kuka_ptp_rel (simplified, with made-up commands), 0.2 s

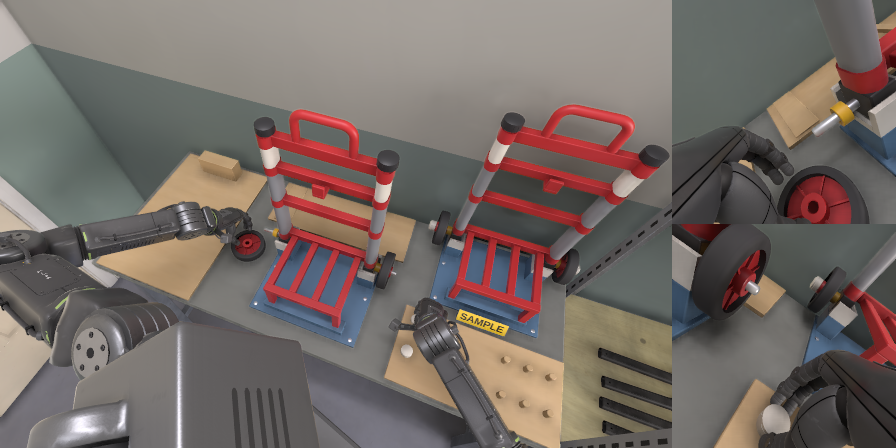R joints 38 32 -67 102 20 -62 58, 493 -48 26, -3 13 -99, 98 21 0, 23, tips 12 21 105, 20 56 106, 5 56 106, -8 34 55, -18 33 50. L joints -57 74 27 114 43 -34 53, 389 447 72, 4 -13 -99, -96 -27 0, 39, tips 12 -14 104, 20 -65 106, 5 -65 105, -8 -33 55, -18 -33 50. Torso joints 691. Base. Camera 128 -75 890, 45 34 -83, 61 -79 0

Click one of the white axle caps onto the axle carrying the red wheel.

R: GRIP(6.9)
R: SET_thumb({thumb_x 0.9, thumb_y 13.9, thumb_z -3.6})
R: SET_index({index_x -0.8, index_y -6.2, index_z -1.7})
R: SET_middle({middle_x 0.0, middle_y -1.5, middle_z -1.5})
R: SET_ring({ring_x 0.0, ring_y 0.0, ring_z -2.0})
R: SET_little({little_x -0.6, little_y -0.1, little_z -1.3})
L: GRIP(38.8)
